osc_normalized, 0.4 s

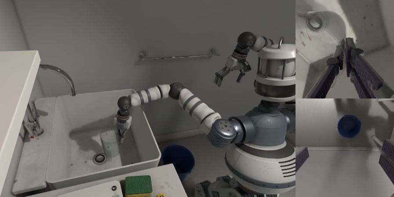R 277 47 1093, 0 0 -100, 0 100 0, 120. L 296 602 776, -10 10 -99, -48 -88 -4, 3. Camera -363 721 1587, 74 -28 -62, -29 -95 9

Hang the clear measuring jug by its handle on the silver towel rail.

[0.000, 0.000, 0.000, 0.000, 0.000, 0.000, -1.00, 0.221, -0.072, 0.460, 0.049, 0.076, -0.568, 1.00]
